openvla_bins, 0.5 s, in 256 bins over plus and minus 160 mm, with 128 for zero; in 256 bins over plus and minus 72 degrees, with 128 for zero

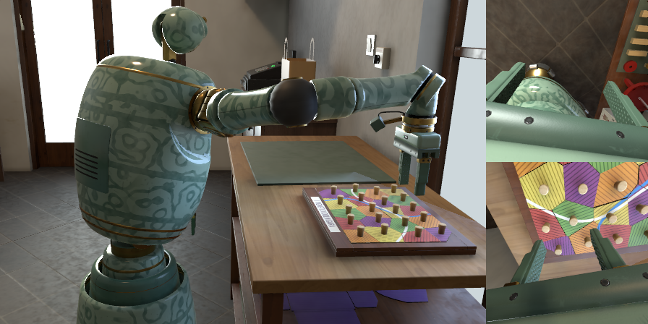R 367 49 990, 0 96 27, -12 -27 95, 63. L -254 267 1764, -2 96 27, 100 4 -7, 110. Base. Camera 1243, 2 -96 -28

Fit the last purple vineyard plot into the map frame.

91 102 136 128 128 128 255 128 128 128 128 128 128 255 128 128 128
